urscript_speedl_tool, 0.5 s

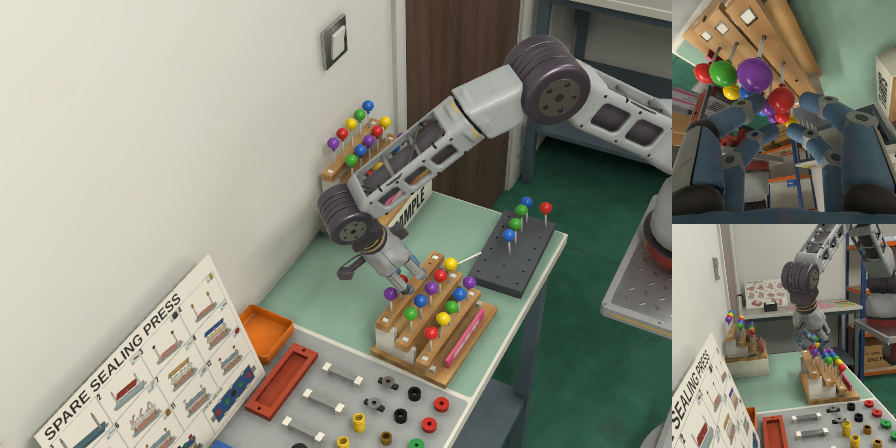R 57 1175 1128, 42 86 28, -43 -8 90, 32, tips 18 -25 147, 18 23 147, -18 10 147, -18 -13 147. Base. Camera 1350, -4 68 73, 100 7 0

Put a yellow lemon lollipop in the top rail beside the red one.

speedl(in_tool([-0.019, 0.007, -0.014, 0.00, 0.01, 0.04]), a=5)
rq_move(191)
set_thumb([0.000, 0.006, 0.000])
set_index([0.000, -0.006, 0.000])
set_middle([0.000, 0.013, 0.000])
set_ring([0.000, -0.008, 0.000])
set_base([0.000, 0.000, 0.000])
